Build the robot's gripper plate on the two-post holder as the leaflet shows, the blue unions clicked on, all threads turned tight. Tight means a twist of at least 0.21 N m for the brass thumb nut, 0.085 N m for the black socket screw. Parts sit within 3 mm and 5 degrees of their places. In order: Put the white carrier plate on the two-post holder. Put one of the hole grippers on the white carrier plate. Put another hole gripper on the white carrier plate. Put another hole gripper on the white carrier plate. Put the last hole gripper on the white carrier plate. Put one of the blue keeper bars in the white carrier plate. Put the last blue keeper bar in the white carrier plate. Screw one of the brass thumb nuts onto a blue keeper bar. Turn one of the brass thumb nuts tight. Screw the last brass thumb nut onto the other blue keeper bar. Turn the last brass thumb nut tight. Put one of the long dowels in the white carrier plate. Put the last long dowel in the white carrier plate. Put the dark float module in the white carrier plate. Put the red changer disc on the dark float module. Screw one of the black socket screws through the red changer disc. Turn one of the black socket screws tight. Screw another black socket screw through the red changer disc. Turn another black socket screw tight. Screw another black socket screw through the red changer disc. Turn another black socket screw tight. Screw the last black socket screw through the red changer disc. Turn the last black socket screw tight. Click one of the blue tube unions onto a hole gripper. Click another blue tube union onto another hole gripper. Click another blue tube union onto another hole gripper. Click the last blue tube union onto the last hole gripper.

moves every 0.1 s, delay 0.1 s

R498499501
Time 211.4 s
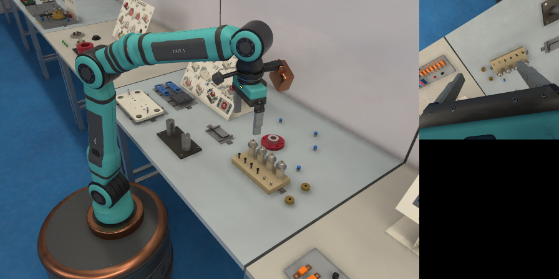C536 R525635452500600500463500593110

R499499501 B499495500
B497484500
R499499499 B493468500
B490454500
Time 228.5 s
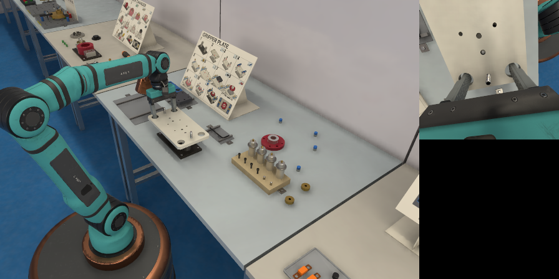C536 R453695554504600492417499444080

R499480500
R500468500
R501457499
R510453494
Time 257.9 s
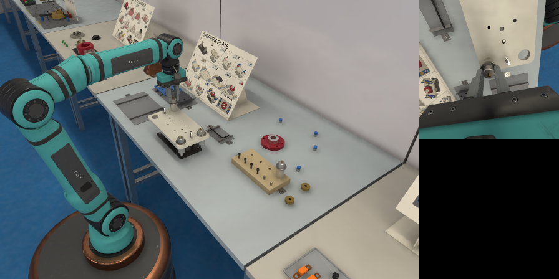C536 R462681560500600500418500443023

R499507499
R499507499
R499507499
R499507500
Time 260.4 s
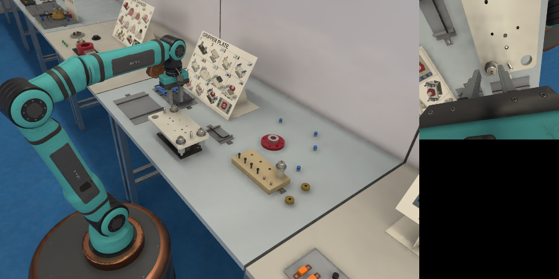C536 R467679555500600500418500443036

R553489453
R555493450
R557496449
R557498448
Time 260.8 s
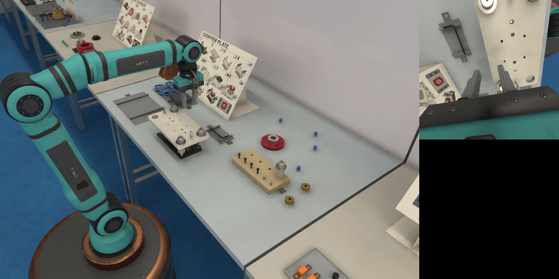C536 R481677543499600501418500443036

R557500448
R557501448
R558502448
R558503448
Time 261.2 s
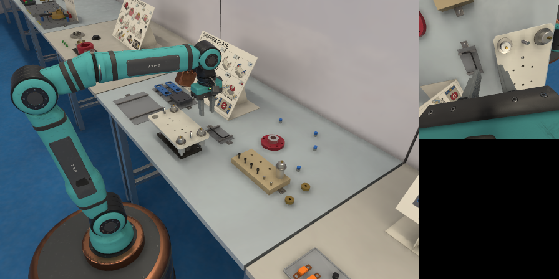C536 R501677526499600501418500443036

R558503448
R557502448
R557503448
R558503448
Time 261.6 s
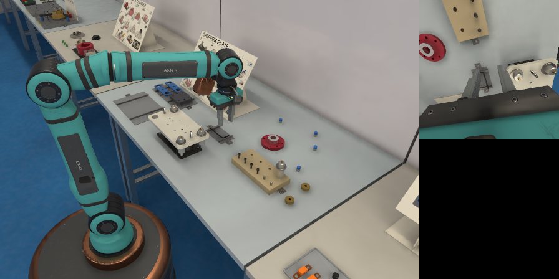C536 R518677511499600501418500443036

R558503448
R558504448
R558504449
R557505449
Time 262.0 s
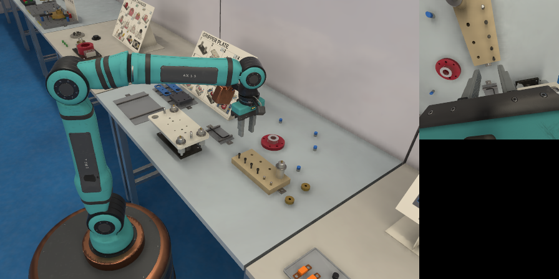C536 R536679495499600501418500443036

R557507450
R554509451
R551511455
R540512464
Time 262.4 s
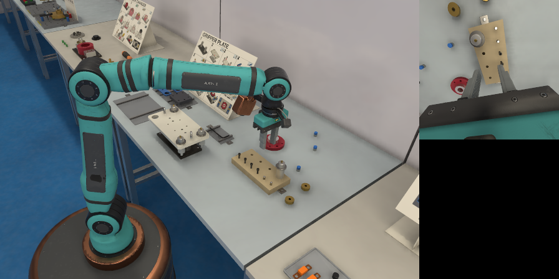C536 R553681480499600501418500443036

R529513474
R516509486
R507505493
hold
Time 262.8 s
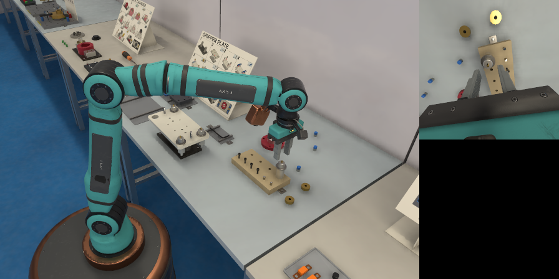C536 R560684473500600500418500443036

hold
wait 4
R499498501
R499498502
hold
